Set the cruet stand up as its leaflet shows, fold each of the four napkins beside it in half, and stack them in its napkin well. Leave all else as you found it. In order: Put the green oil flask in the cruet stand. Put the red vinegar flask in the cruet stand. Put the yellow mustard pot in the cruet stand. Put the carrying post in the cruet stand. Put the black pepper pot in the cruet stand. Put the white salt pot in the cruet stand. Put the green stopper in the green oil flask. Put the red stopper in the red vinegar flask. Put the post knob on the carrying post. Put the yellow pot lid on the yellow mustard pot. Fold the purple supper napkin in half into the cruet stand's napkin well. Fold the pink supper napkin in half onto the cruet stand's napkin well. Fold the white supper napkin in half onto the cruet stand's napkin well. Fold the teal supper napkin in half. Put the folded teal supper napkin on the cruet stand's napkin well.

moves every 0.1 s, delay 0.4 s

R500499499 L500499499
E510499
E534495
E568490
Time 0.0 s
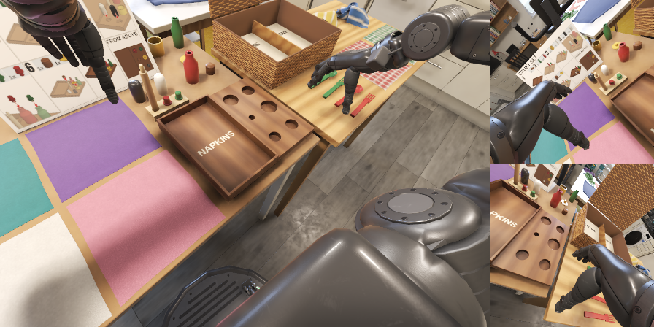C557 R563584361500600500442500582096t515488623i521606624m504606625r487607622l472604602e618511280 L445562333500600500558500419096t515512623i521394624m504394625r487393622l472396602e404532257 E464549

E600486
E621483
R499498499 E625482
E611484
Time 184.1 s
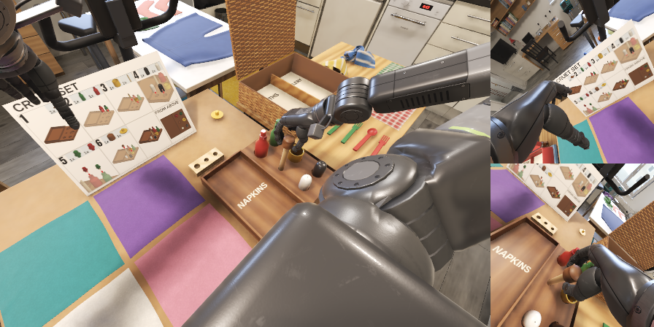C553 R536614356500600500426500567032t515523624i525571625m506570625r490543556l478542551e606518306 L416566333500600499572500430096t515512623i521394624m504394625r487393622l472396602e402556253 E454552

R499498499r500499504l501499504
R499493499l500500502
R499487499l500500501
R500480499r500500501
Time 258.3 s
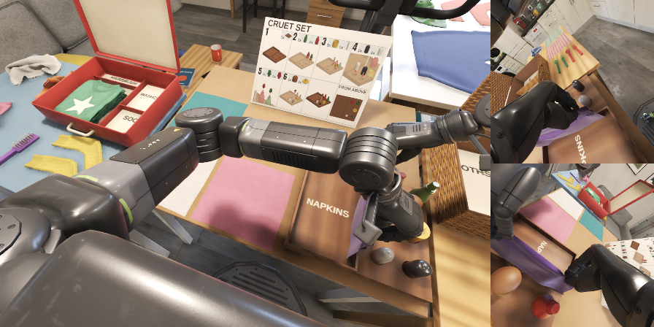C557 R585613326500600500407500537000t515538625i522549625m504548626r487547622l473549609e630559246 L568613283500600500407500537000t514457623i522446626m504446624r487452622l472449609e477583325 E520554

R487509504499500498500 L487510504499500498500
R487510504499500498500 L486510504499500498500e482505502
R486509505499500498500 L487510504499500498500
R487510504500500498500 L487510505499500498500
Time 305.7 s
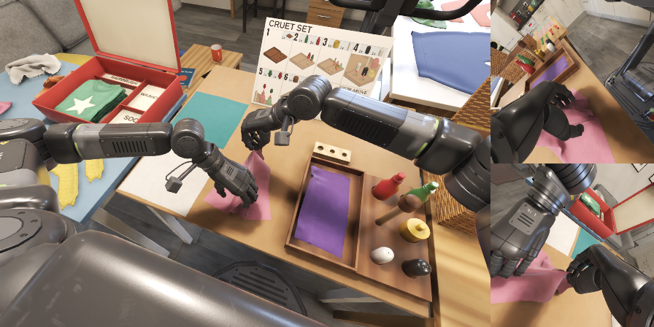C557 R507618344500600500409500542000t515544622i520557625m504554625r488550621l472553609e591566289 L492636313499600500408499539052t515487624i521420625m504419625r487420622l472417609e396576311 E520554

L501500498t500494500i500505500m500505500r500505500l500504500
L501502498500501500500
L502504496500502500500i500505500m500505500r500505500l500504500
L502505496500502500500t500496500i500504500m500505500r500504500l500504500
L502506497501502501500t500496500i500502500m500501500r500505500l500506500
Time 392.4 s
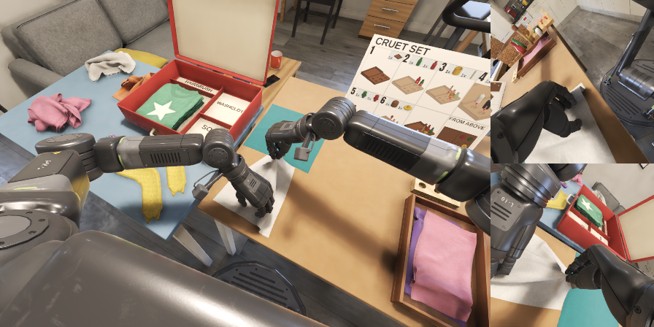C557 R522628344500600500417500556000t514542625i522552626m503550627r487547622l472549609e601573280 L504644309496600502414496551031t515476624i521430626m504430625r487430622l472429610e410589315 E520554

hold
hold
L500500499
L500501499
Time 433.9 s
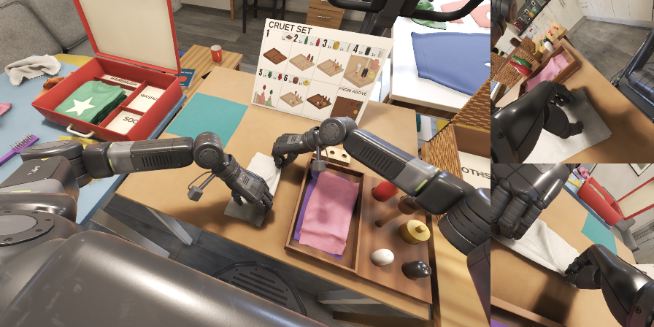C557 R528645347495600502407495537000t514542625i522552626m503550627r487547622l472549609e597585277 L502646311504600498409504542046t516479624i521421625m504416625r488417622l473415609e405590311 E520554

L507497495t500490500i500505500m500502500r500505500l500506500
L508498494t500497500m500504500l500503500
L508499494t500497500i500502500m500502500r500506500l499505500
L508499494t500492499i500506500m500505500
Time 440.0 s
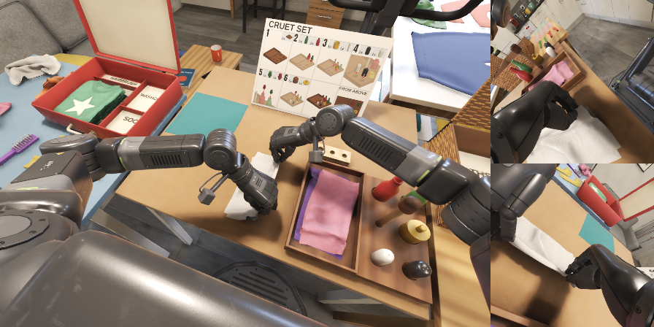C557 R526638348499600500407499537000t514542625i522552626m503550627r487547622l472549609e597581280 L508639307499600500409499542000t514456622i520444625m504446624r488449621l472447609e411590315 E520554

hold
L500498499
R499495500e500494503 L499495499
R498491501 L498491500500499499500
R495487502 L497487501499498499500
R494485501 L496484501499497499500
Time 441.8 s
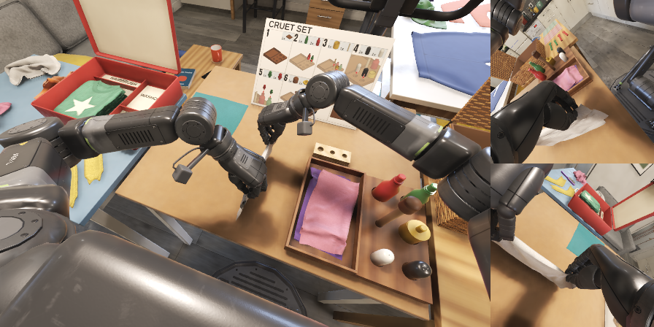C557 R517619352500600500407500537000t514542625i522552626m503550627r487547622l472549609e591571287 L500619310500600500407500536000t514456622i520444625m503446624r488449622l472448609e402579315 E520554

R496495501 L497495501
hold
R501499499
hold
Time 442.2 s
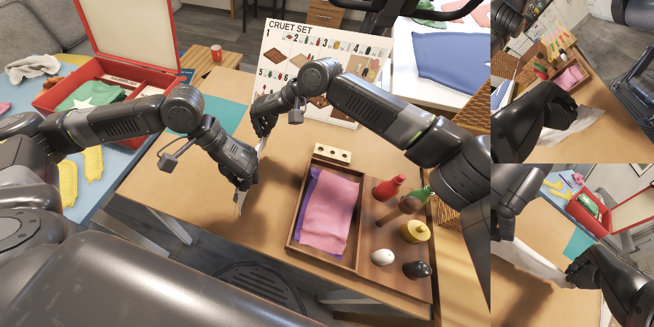C557 R512614354500600500407500537000t514542625i522552626m503550627r487547622l472549609e587568290 L495614312500600500407500536000t514456622i520444625m503446624r488449622l472448609e398575313 E520554

hold
L500499498
hold
hold
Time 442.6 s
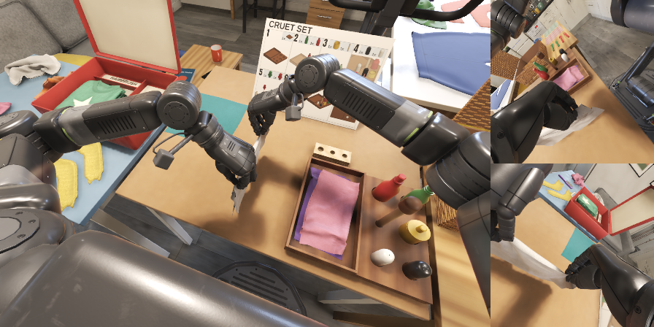C557 R511613355500600500407500537000t514542625i522552626m503550627r487547622l472549609e586567291 L494613313500600500407500537000t514456622i520444625m503446624r488449622l472448609e398574313 E520554

hold
hold
hold
hold
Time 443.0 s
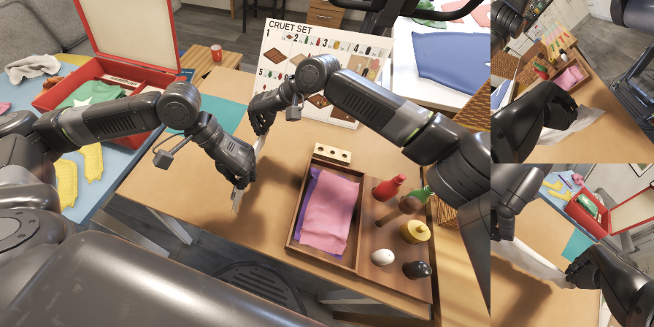C557 R511613355500600500407500537000t514542625i522552626m503550627r487547622l472549609e586567290 L494613313500600500407500537000t514456622i520444625m503446624r488449622l472448609e397574313 E520554

hold
hold
hold
R503502497 L504502498
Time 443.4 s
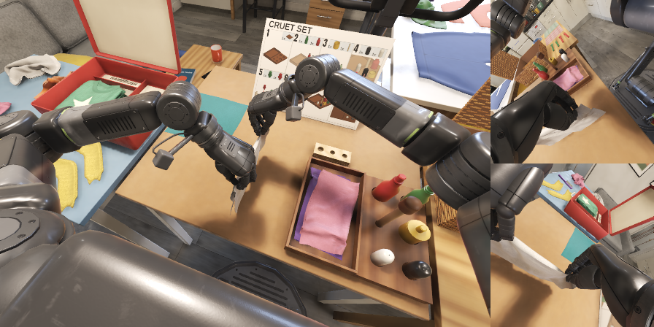C557 R511613355500600500407500537000t514542625i522552626m503550627r487547622l472549609e586567290 L494613313500600500407500537000t514456622i520444625m503446624r488449622l472448609e397574313 E520554

R507505496 L507506496
R511509494e508502496 L511509494
R513510493 L513511493
R515513492 L515513492
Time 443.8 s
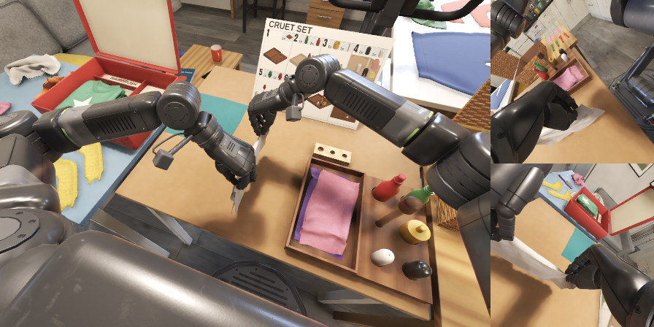C557 R511613355500600500407500537000t514542625i522552626m503550627r487547622l472549609e586567290 L494613313500600500407500537000t514456622i520444625m503446624r488449622l472448609e397574313 E520554

R516514492 L517514491
R517514491 L518514491
R518513491 L519514491
R519512491 L519513492
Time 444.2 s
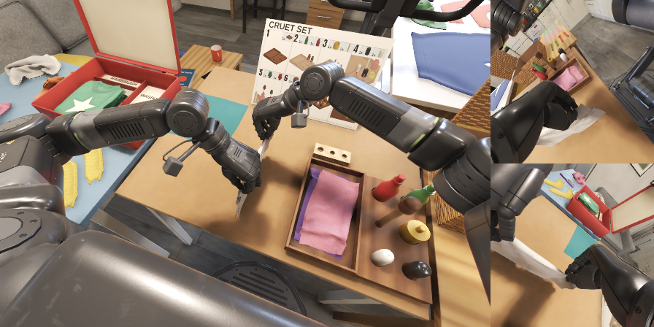C557 R515617353500600500407500537000t514542625i522552626m503550627r487547622l472549609e590569289 L498617311500600500407500537000t514456622i520444625m503446624r488449622l472448609e401578314 E520554

R520511492 L520512491
R520511492 L520511491
R520511491 L520511491
R520510491 L520510491
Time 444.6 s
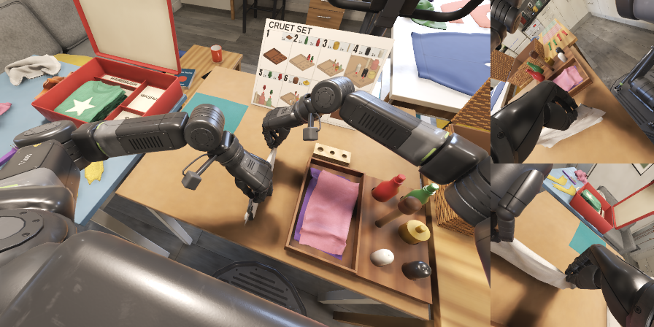C557 R521623350500600500407500537000t514542625i522552626m503550627r487547622l472549609e595573284 L505623308500600499407500537000t514456622i520444625m503446624r488449622l472448609e407584316 E520554

R520509491e513502490 L521509490
R520508491 L522507491501500500500
R521506491 L522505491
R522504490 L523502490501500501500e526505506
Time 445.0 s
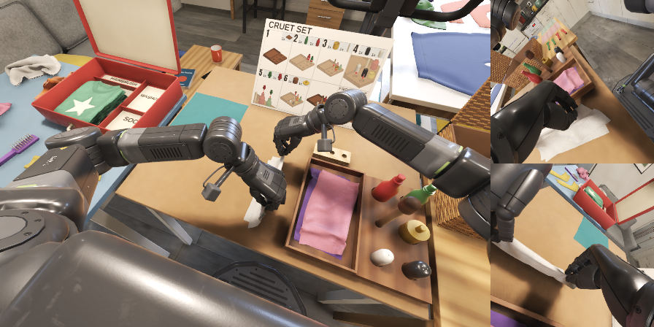C557 R529628347500600500407500537000t514542625i522552626m503550627r487547622l472549609e600576279 L513629305500600500407500537000t514456622i520444625m503446624r488449622l472448609e415589318 E520554

R522501490 L523500489501500502500
R522498490 L523498490501500502500
R522498490 L523498490501500503500
R522498490 L523498490502500503500
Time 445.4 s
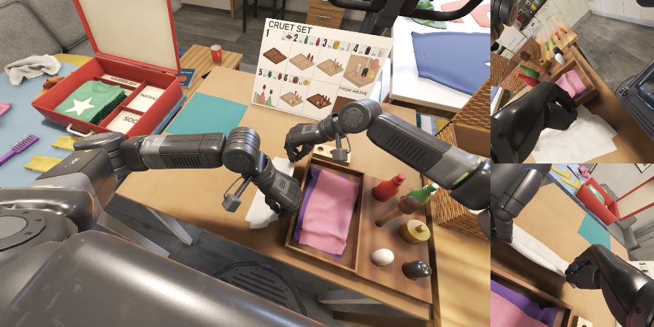C557 R538632343500600500407500537000t514542625i522552626m503550627r487547622l472549609e606577274 L522632301500600500407500536000t514456622i520444625m503446624r488449622l472448609e424594319 E520554

R522498491499500499500 L523498490502500503500
R522498491 L523499490501500503500
R522499491499500499500 L523499490501500503500
R522501490499500498500e511494488 L523501490502500503500
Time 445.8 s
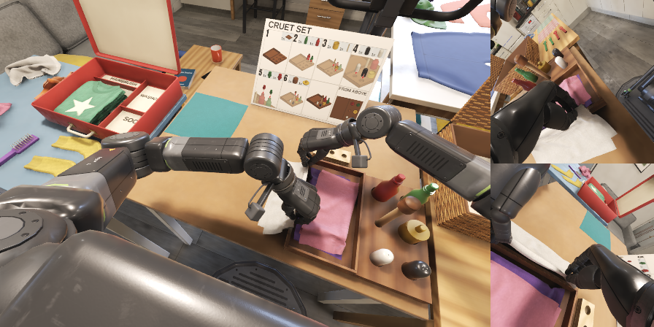C557 R547632340500600500407500537000t514542625i522552626m503550627r487547622l472549609e612577269 L531632298496600501407496537000t514456622i520444625m503446624r488449622l472448609e437596322 E520554

R521501491499500497500 L523501490502500503500
R521501491499500497500 L522502490502500503500
R521502491499500497500 L522503490502500503500
R520504491 L521505490501500503500
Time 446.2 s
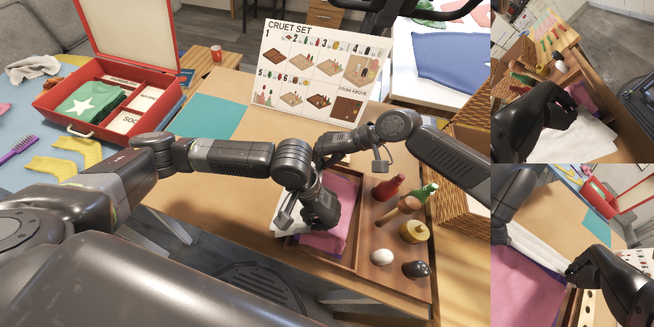C557 R557632336501600499407501537000t514542625i522552626m503550627r487547622l472549609e616576263 L541632294491600503407491536000t514456622i520444625m503446624r488449622l472448609e450597322 E520554

R520505491499500498500 L521506491501500503500
R518506492499500498500 L519507492501500503500
R516505493500500498500 L517506493501500502500
R512505494500500498500 L513505494501500501500
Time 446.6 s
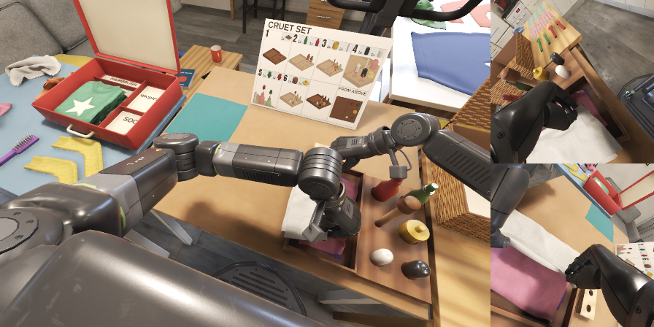C557 R566633332504600498407505537000t514542625i522552626m503550627r487547622l472549609e620574259 L551634290486599506408485536000t514456622i520444625m503446624r488449622l472448609e463597321 E520554

R509503495 L509504495501500501500
R504501497 L504502497
hold
R499499500
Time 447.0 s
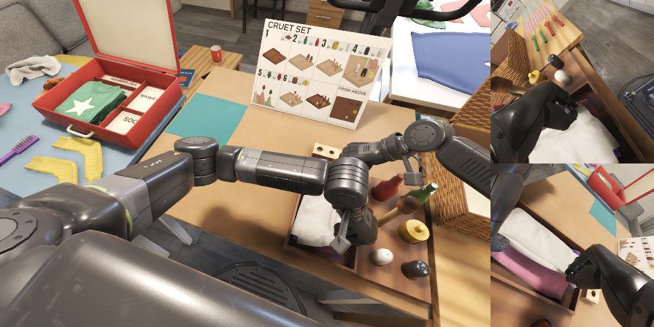C557 R574636329507600497407507537000t514542625i522552626m503550627r487547622l472549609e622574254 L559637287481598507409480536000t514456622i520444625m503446624r488449622l472448609e473596318 E520554

hold
hold
hold
R498499500
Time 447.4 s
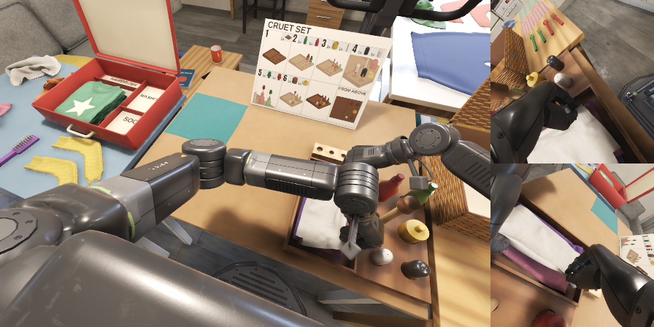C557 R576637328508600497407508537000t514542625i522552626m503550627r487547622l472549609e623575253 L561638286480598508409479536000t514456622i520444625m503446624r488449622l472448609e477596317 E520554

R497498500 L498499500
hold
hold
hold
Rt503521492i498488495m501492495r500501500l500501500 Lt503490496i500510496m501504499l500499501
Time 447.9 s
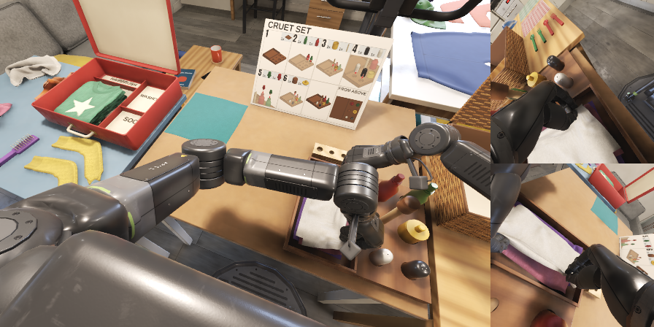C557 R576637328508600497407508537000t514542625i522552626m503550627r487547622l472549609e623575253 L561638286481598508409479536000t514456622i520444625m503446624r488449622l472448609e477596317 E520554

Rt502510496i499495498m501498497r500506500l499505500 Lt502497499i500505498m501501500r500497500l500496501
Rt501498499i499503499m501505498r500508500l500509500 Lt501505502i501500500m500497501r500493500l500493500
Rt501493499i499506499m501507498r500508500l499512501 Lt500508502i500498500m500496500r500492500l500493500
Rt502492499i499506499m500507499r500508500l501506500 Lt500509503m500496500
Ri500505500r500505500l500504500 Lm500498500
Rt500497500i500502500m500501500l501501499 Lt500502501l500499500
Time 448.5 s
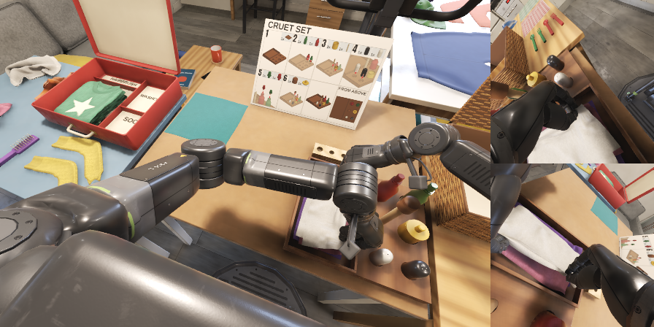C557 R576637328508600497407508537000t514542625i522553626m503552627r487550622l472552609e623575253 L561638286481598508409479536000t515456622i521444625m504445625r488448622l472446610e476597317 E520554

hold
Rt500498500i500502500m500502500r500503500l500503500 L498498500t500502499i500497500m500497500r500497500l500496500
Rt500498500l500503500
Rt500495500i500505500m500506500r500506500l500505500 Lt500505500i500495500m500496500r500496500l500495500
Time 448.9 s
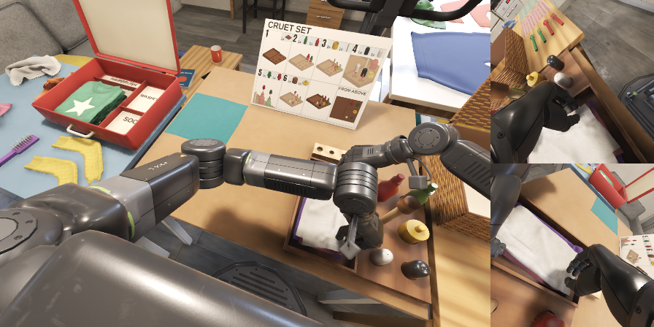C557 R576637328508600497407508537009t515534624i521559625m504559625r487559622l472561609e623575253 L561638286481598508409479536009t515465625i521442625m504441625r488441622l472440609e476597317 E520554

Rr500504500l500504500 L498499500t500504500i500496500m500496500r500496500l500496500
Rt500495500i500505500m500505500r500505500l500505500 L497499500t500505500i500495500m500495500r500495500l500496500
Ll500497500
hold
hold
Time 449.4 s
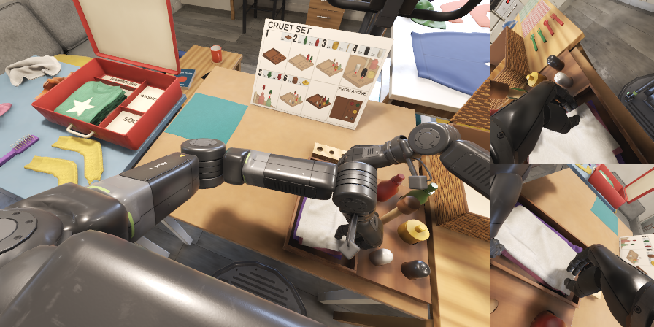C557 R576637328508600497407508537014t515532624i521561625m504561625r487562622l473564609e623575253 L561638286481598508409479536014t515468624i521439625m504438625r488438622l472436609e476596317 E520554

R499496499 L499497500
R498492500 L498493500
R497487500 L497487500
R497482500 L496481501
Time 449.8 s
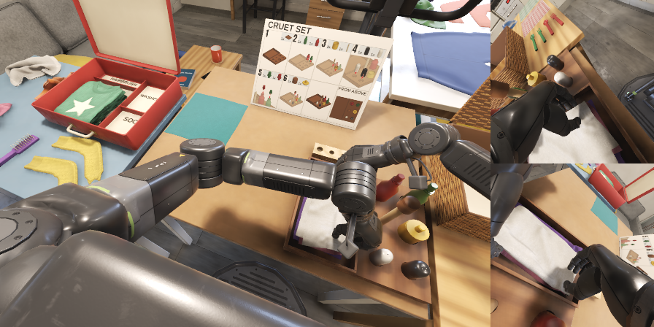C557 R576637328508600497407508537023t515528624i521566625m504566625r487567622l472569609e623575253 L561638286481598508409479536024t514472624i521434625m504434625r488433622l472431609e476596317 E520554

R497481500 L497480501
R498484500e502490503 L497484500
R498490500 L498490499
hold
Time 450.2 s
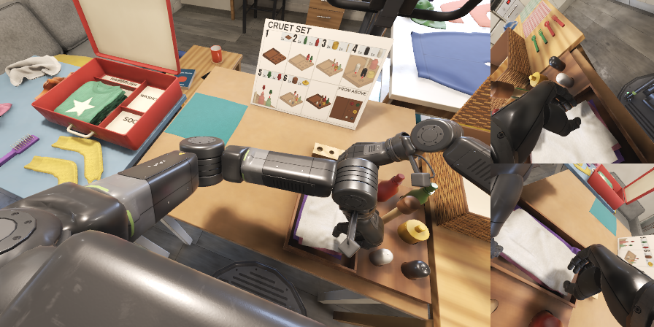C557 R575632328508600497407508537024t515527624i521566625m504566625r487567622l472569609e624573253 L560633286481598508409479536024t514472624i521434625m504434625r488433622l472431609e476595318 E520554

hold
R499498499
hold
L498499500500500499500t501503500i500497500m500497500r500497500l500497500
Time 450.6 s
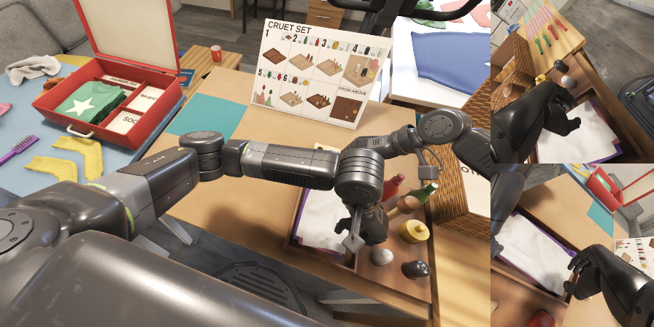C557 R575628329508600497407508537024t515527624i521566625m504566625r487567622l472569609e624570254 L559629287481598508409479536024t514472624i521434625m504434625r488433622l472431609e476593319 E520554

L496500500499500497500
L494502500498500494500
L492503499497500492500
R498499500 L490503499496500491500
L490503500496500490500
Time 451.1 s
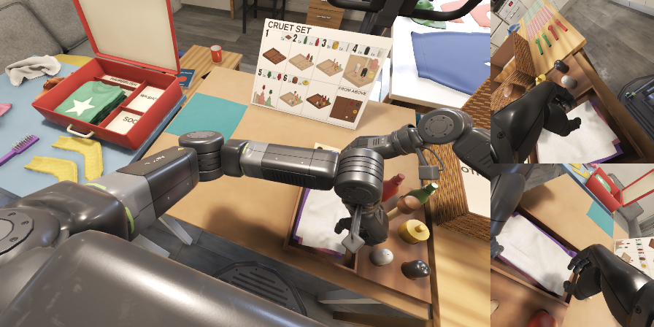C557 R575628328508600497407508537024t515527624i521566625m504566625r487567622l472569609e624570253 L559629287482598507409481536028t515474624i521432625m504431625r488431622l472429609e475594319 E520554

L490504500496500489500
L489505499496500489500
L489505499496500489500
L489505500496500489500
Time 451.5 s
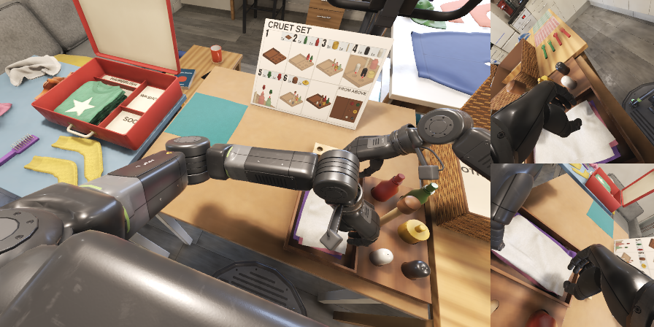C557 R575628329508600497407508537024t515527624i521566625m504566625r487567622l472569609e624570254 L557630286493600503407492537029t515475624i521431625m504431625r487430622l472429609e468597319 E520554

L489505500495500489500
L489506500495500489500
L490508500496500490500
L491510500498500493500
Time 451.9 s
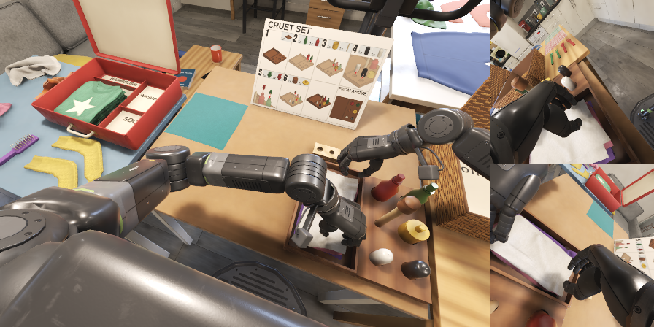C557 R575628329508600497407508537024t515527624i521566625m504566625r487567622l472569609e624570254 L553633286509600497407509536030t515475624i521431625m504431625r487430622l472429609e456603317 E520554

L493511500499500496500
L495513501
L496513501
L496511501
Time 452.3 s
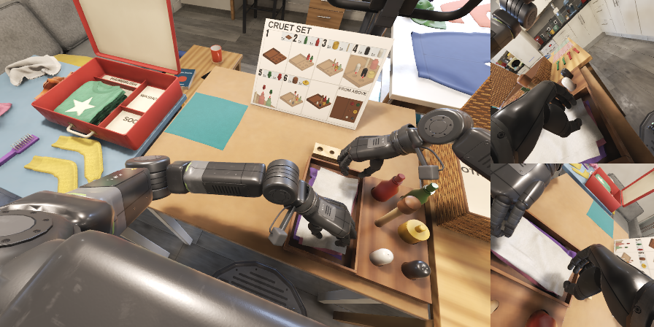C557 R575628329508600497407508537024t515527624i521566625m504566625r487567622l472569609e625570254 L550636286523597491410525535030t515475624i521431625m504431625r487430622l472429609e444607314 E520554

L497507500
hold
hold
L499499500
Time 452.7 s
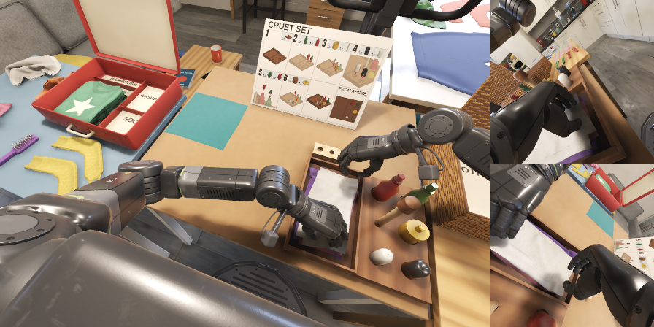C557 R575628329508600497407508537024t515527624i521566625m504566625r487567622l472569609e624570254 L548641287525596490410527535030t515475624i521431625m504431625r487430622l472429609e439608312 E520554

Lt500501501
hold
Lt499501501
hold
L498499501t499502500
L496499502
L495499504
L494499504
L494499504
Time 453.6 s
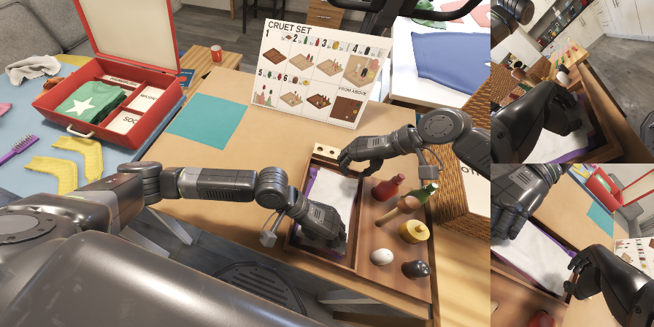C557 R575628329508600497407508537024t515527624i521566625m504566625r487567622l472569609e625570254 L548643287525596490410527535029t515475625i521431625m504431625r487430622l472429609e438609311 E520554

L494499504
L494499504
L495499504
L496499503t500501500
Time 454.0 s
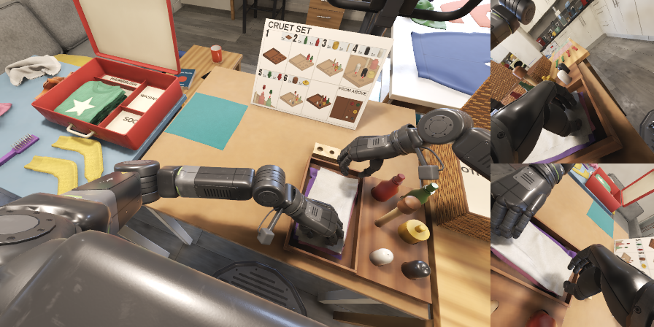C557 R575628329508600497407508537024t515527624i521566625m504566625r487567622l472569609e624570254 L547643288525596490410527535030t515476625i521431625m504431625r487430622l472429609e437608312 E520554

hold
hold
hold
R498497502 L499495500
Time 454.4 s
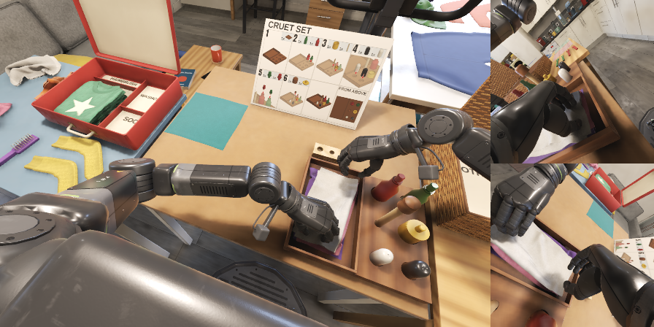C557 R575628329508600497407508537024t515527624i521566625m504566625r487567622l472569609e625570254 L544642290525596490410527535030t515476625i521431625m504431625r487430622l472429609e434607312 E520554

R496495505 L499491500t501501500
R494492508 L499486500
R493491510t500497500i500503500m500503500r500503500l500503500 L499483501t500499500
R493491512 L499481503
R493492514t500497500i500503500m500503500r500503500l500503500 L499481505500501500500t500502500i500497500m500497500r500497500l500497500
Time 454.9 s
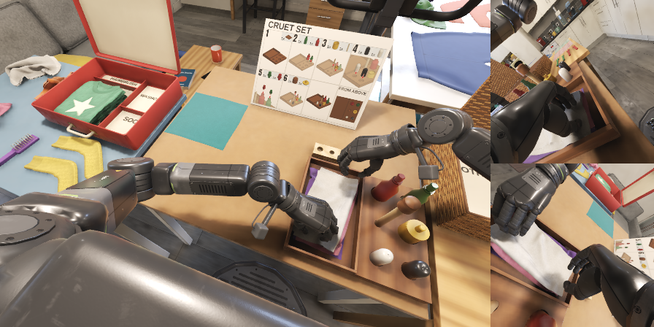C557 R575628329508600497407508537024t515527624i521566625m504566625r487567622l472569609e624570254 L544642291525596490410527535030t515476624i521431625m504431625r487430622l472429609e434606313 E520554

R494493515500502500500t500496500i500504500m500504500r500504500l500504500 L500483508500503501500
R496494516500505501500 L500486512501505502500
R498496516500507501500t500494500i500505500m500505500r500505500l500505500 L499490516503506502500t500504500i500496500m500497500r500497500l500496500
R499497517501507501500t500497500i500503500m500503500r500503500l500503500 L499492519503507502500t500502500i500498500m500498500r500498500l500498500
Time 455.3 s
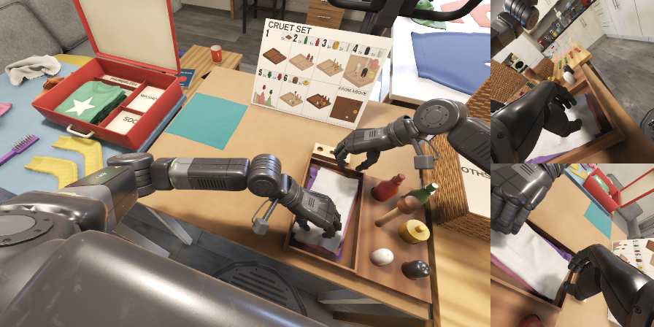C557 R573625333508600497407508537027t515526624i521568625m504568625r487569622l472571609e622569258 L544636292525596491410527535030t515476624i521431625m504431625r487430622l472429609e435604314 E520554

R499497517501507501500t500494500i500505500m500505500r500505500l500505500 L499493520503507503500t500505500i500495500m500495500r500495500l500495500
R500497516501507501500t501497500i500502500m500502500r500502500l500503500 L499494520503507503500t500502500i500498500m500498500r500498500l500498500
R500497516501507501500t501494500i500505500m500506500r500505500l500506500 L499494520503507503500t500506500i500494500m500494500r500494500l500494500
R500498517501508501500t500497500i500502500m500502500r500502500l500502500 L499494521502508503500t500502500i500499500m500499500r500498500l500498500
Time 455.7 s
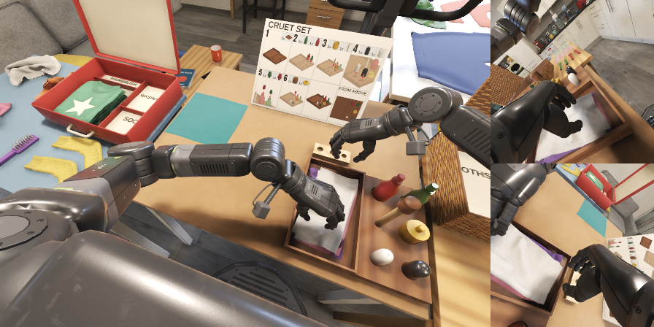C557 R571623340507600496410508542036t514522624i521573625m504573625r487573622l472575609e619569263 L544630296523597491412524541037t515479625i521428625m504427625r487427622l472425609e437599319 E520554

R499498517501508502500t500494500i500506500m500506500r500506500l500506500 L499493521502507503500t500507500i500494500m500494500r500494500l500494500
R499498517501507501500t500498500i500502500m500502500r500502500l500502500 L499494521503507503500t500502500i500499500m500499500r500499500l500499500
R500498517501507501500t500494500i500507500m500506500r500507500l501504500 L499494520503507503500t500507500i500493500m500493500r500494500l500494500
R500498517501507501500t500498500i500502500m500502500r500502500l500501500 L499493520503507503500t500501500i500498500m500498500r500498500l500499500
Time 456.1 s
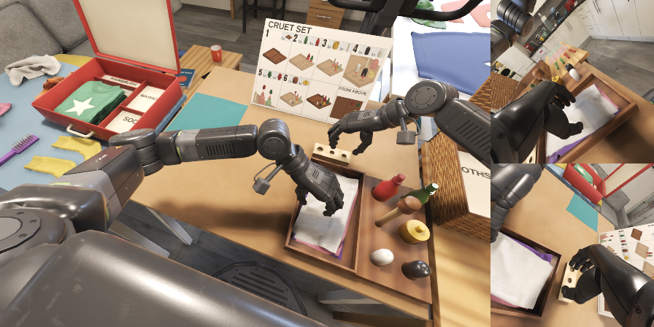C557 R572622347505600497414506551045t515517624i521577625m504577625r487577622l472580609e617569266 L544628305518598493416519551045t515483625i521423625m504423625r487423622l472421610e440594323 E520554

R500498516501507501500t500493500i500507500m500507500r500507500l501504500e493497510 L499493521503507504500t500507500i500493500m500493500r500493500l500494499
R499497516501507501500t500498500i500501500m500501500r500501500l500502500e492496510 L500494520503507504500t500502500i500498500m500498500r500498500l500499499e513486508
R499497516501508502500t500493500i500506500m500506500r500506500l501503499 L499494521503507503500t500507500i500493500m500493500r500493500l501496499
R499497517501507502500t500499500i500501500m500501500r500501500l500502499 L499494520503507503500t500503500i500498500m500498500r500498500l501499500
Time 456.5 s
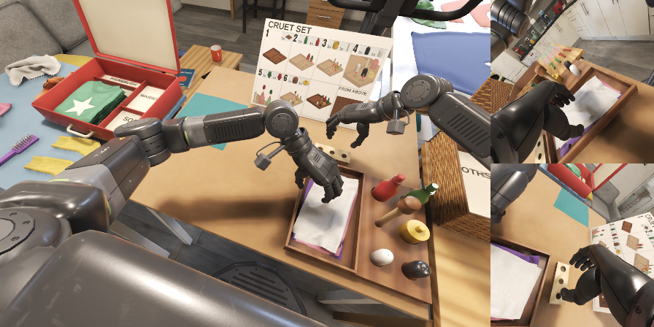C557 R571622355502600497420503560055t515512624i521582625m504582625r487582622l472585609e613569270 L543626314513599494421514560054t515488625i521419625m504419625r487418622l472416610e444590326 E520554

R500499515500507501500t500493500i500507500m500507500r500507500l500506498 L499495518503507503500t500508500i500493500m500493500r500493500l500495499
R499498513500506501500t500499500i500501500m500501500r500501500l499503499 L499495517503506503500t500503500i500497500m500497500r500497500
R500498510501505500500t500494500i500506500m500506500r500506500l500506498 L499495513502505502500t500507500i500493500m500493500r500493500l499493497
R500498508501503500500t500494500i500505500m500506500r500505500l500505498 L499496509501504501500
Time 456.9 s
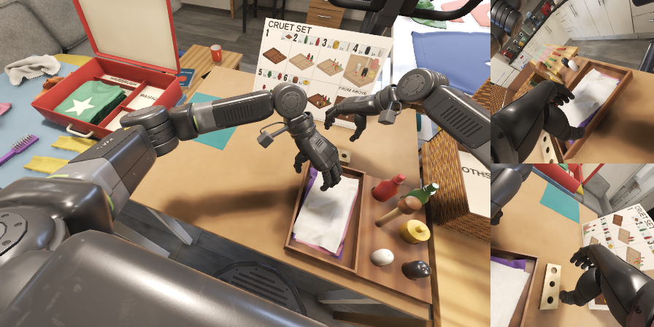C557 R571621362499600498427501569065t515507624i521587625m504587625r487587622l473588609e610568273 L543623323507600497427507568065t515493625i521413626m504413625r487413622l472412609e449584329 E520554

L499497505
R499498501500501500500
Ri500501500
hold
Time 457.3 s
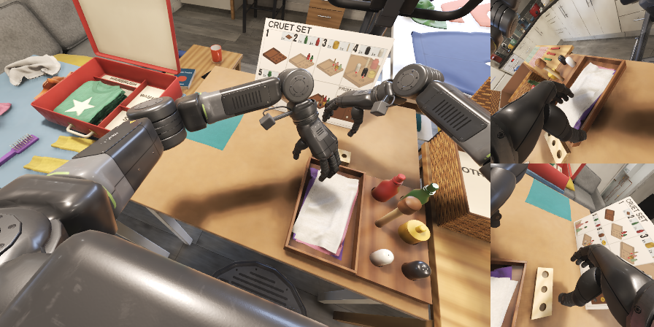C557 R571621368498600498433500575074t515502624i521591625m504591625r487592622l472593608e607568277 L543622331503600500434502575077t515499625i521407626m504407625r487407622l472407608e454581331 E520554

B501500501
B504504508
B512512521
B520521537
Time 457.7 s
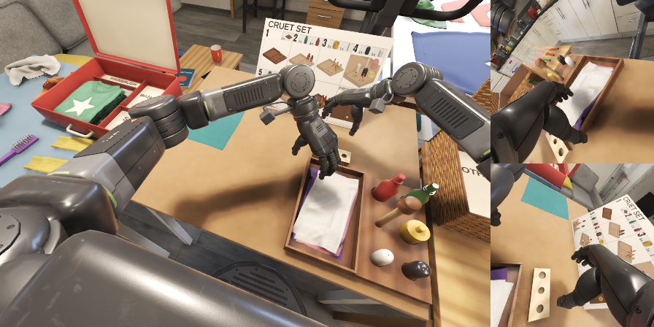C557 R572621369498600498435500576085t515496624i521596625m504597625r487597622l472598606e606568277 L543621332503600501435502576085t515503625i521404626m504404625r487403622l472405607e455580331 E520554

L496501503500500500500 B528530551
L496501504 B533536562
B537541569
R499499499 B539542573
